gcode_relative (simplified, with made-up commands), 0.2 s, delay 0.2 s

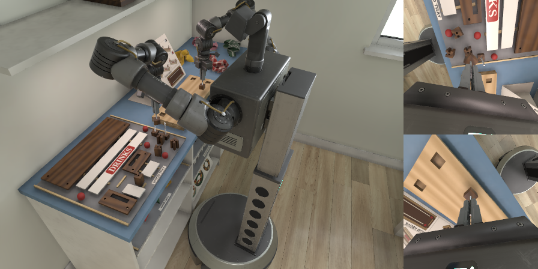R 448 -362 138, 1 1 -100, -92 39 0, 4. L 433 103 204, 0 1 -100, 97 -25 0, 4. Base. Camera -208 867 948, 35 -66 -67, -87 -49 3

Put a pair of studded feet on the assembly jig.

T1 G91 G1 X8.7 Y-43.8 Z-0.7 A0.0 B-0.1 C-0.4 S0.0
T2 G91 G1 X-1.8 Y-45.4 Z8.5 A-0.1 B-0.1 C-6.3 S0.0
